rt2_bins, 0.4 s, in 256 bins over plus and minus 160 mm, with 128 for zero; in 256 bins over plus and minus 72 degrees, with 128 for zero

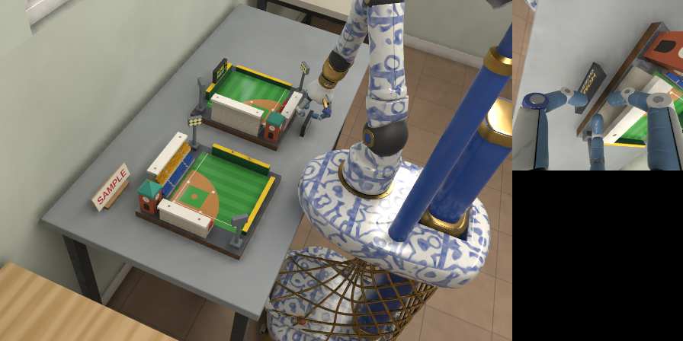R 305 -264 894, 23 0 -97, 97 -1 23, 32, tips 0 -24 133, 21 12 133, -21 12 133. Base. Camera 129 961 1934, 17 -65 -74, -92 -37 12

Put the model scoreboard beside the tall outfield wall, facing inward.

0 128 126 123 128 128 128 197 128 128 128 128 128 128 128 128 128 128 128 128
